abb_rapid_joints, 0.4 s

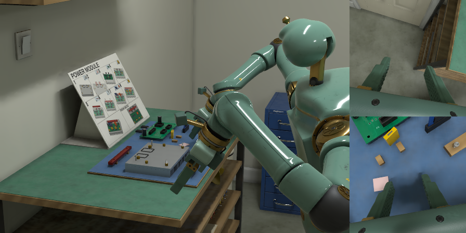R joints 8 109 -4 136 -145 80 74, 469 -436 43, 43 -33 -84, -60 -80 1, 48. L joints 79 76 -31 126 -132 111 -4, 515 346 184, 53 -11 -84, -21 -98 0, 60. Torso joints 162. Camera 491 1568 702, 3 -96 -29, -100 -3 1
T_ROB_R: MoveAbsJ [8.2,108.7,-4.4,135.8,-145.3,79.6,74.3], vmax, fine, tool0;
T_ROB_R: g_MoveTo 48.0;
T_ROB_L: MoveAbsJ [78.7,76.3,-31.4,125.7,-132.1,110.6,-4.0], vmax, fine, tool0;
T_ROB_L: g_MoveTo 59.7;
Set_torso [161.7];

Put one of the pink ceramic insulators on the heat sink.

T_ROB_R: MoveAbsJ [-11.4,115.5,16.1,130.8,-141.2,78.8,79.5], vmax, fine, tool0;
